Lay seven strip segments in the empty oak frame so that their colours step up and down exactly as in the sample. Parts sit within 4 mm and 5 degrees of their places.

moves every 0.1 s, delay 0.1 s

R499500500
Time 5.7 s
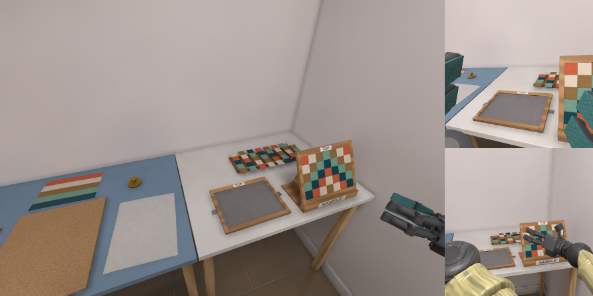C534 R608594328436507576571542556112e667598166

R499498500
R499492500e500492500
R499485500e500484500
R499479500e500479500
R499474500e500476500
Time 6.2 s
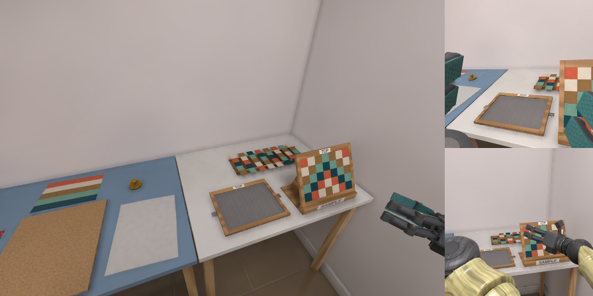C534 R608593328436507576571543556112e667599166

R500473500e501475500
R499478500e500480500
R499480500e500481500
R499480500e500480500
R499480500e500481500
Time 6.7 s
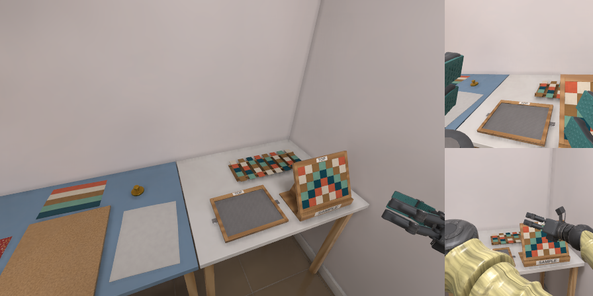C534 R608592328436507576571543556112e667596166

R499480500e500481500
R500480500e500481500
R500482500e500482500
R499484500e499484500
R499489500e499486500
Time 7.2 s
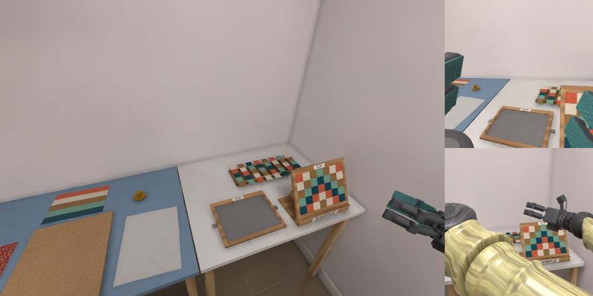C534 R608592328436507576571543556112e667597166

R499495500
hold
hold
hold
hold
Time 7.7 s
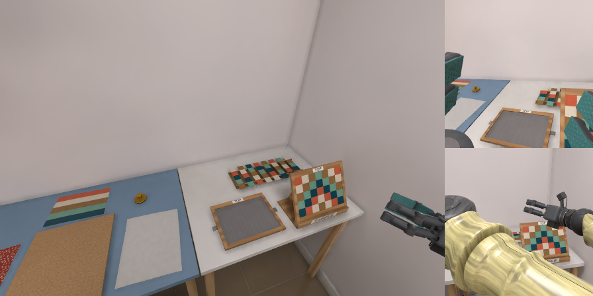C534 R608593328436507576571543556112e667597166

B502500500
B511500500
B525500500
B534500500
B532500500
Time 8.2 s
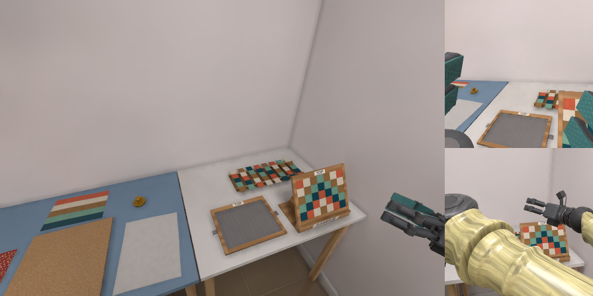C534 R608593329436507576571542556112e667597165

B521500500
hold
hold
hold
hold
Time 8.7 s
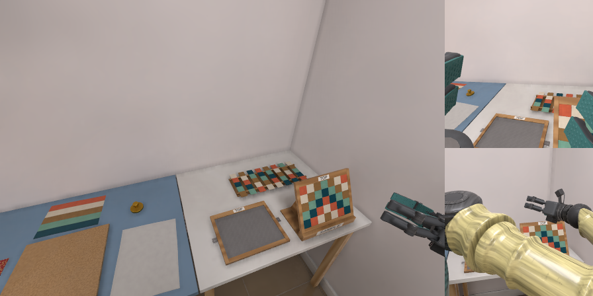C534 R608593329436507576571542556112e667597167

hold
hold
hold
hold
hold
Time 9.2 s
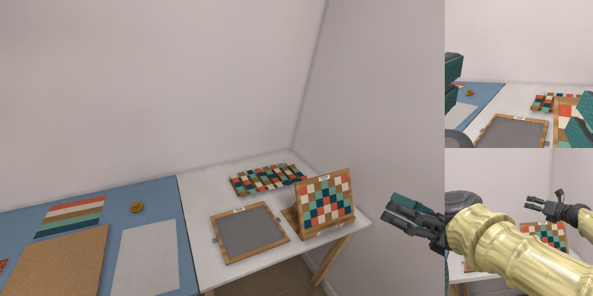C534 R608593328436507576571543556112e667597166

hold
R499499500
R499499502
R498500504500500501500
R497500506
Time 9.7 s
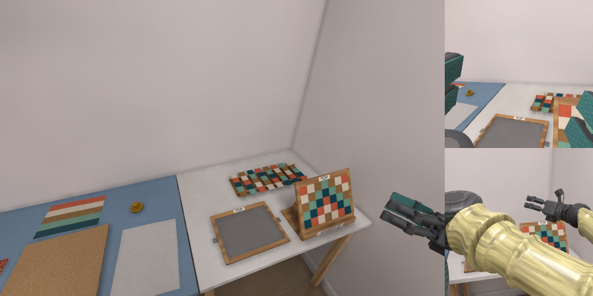C534 R608593329436507576571543556112e667597167

R497499507500499501500
R497499509501499501500
R497500511501499502500
R496500512e509497514
R494499513500499502500
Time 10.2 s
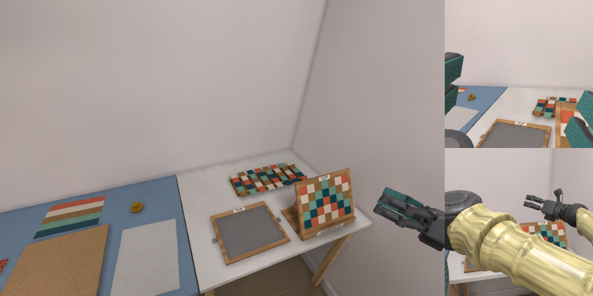C534 R606593334434504575569544558112e670599173

R493499514500499502500
R493500516500499502500
R493501518500499502500
R492501520500499502500e512497527
R490500520499500502500e512493526
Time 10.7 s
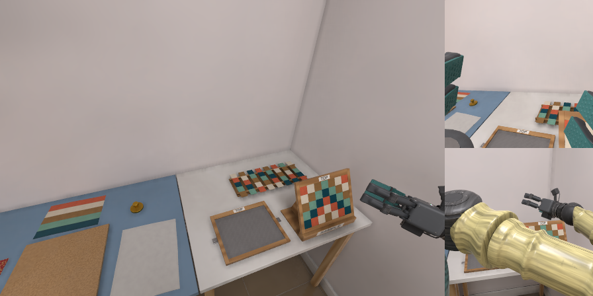C534 R603593343432501574566547559112e676598184

R489501521499500502500e511495529
R489502522499499502500e511496531
R488503524499499502500e511495534
R487503525499499501500e511494534
R485504525498499501500e510493536
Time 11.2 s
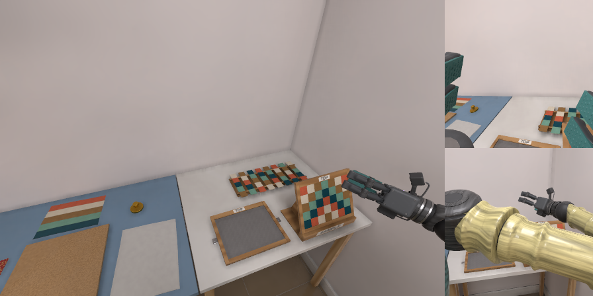C534 R597595355431500572562550560112e683596201

R484505525498500501500e509491536
R483506526498500500500e508490538
R483506526498500499500
R482507527497500499500
R481508526497500499500
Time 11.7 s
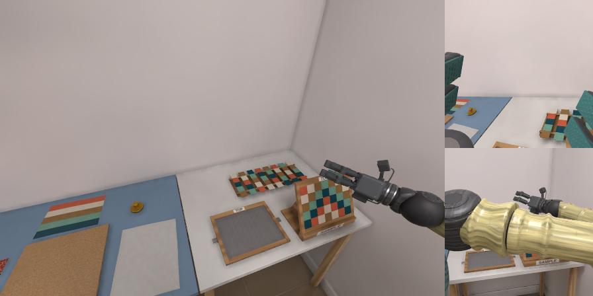C534 R588598370430503571561553558112e687591222

R480509526497500498500
R480510526496500497500
R480511526496501496500
R479512525496501496500
R479512524496500496500
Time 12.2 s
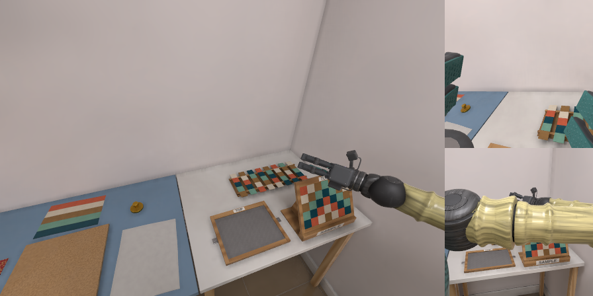C534 R576604386430512571564554554112e688581249

R480514524497501495500
R480515524497501494500
R480515522496501493500
R481513522496501492500e489474539
R482514520496501492500e488477536
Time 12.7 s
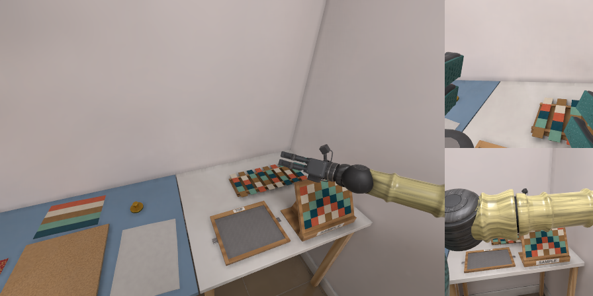C534 R567610397433522570570551551112e685572267

R483516520496501492500e485476538
R484514519497501491500
R486514518497502491500
R488513516497502491500
R489512515498501490500e482478529
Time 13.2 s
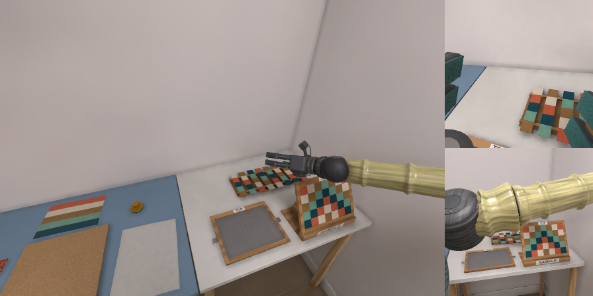C534 R559619408438537570578543546112e677559287

R490511515498502490500e482479527
R492512514498502491500e480476526
R493510513498502491500e479475524
R494509512498502490500e479476522
R495508511498501490500e480479520
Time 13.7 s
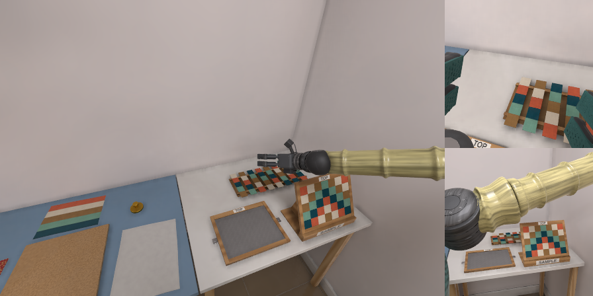C534 R554625416448549570585530543112e667547301

R497507511499501491500e479479519
R498506511499502492500e480479517
R498506510499502492500e480480516
R499504509499502492500e481482514
R500504508499501492500
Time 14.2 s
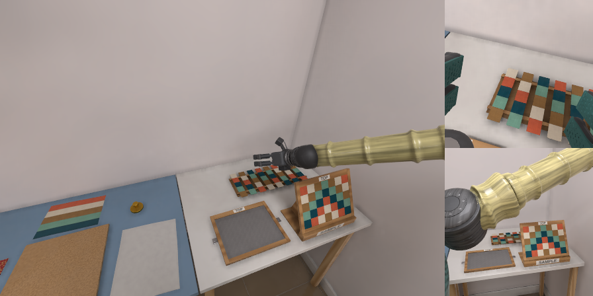C534 R553629422458558570590517540112e656536311

R500503507500501493500
R500502506500501493500
R500501506499502494500
R500501505500502495500
R501501504500501495500
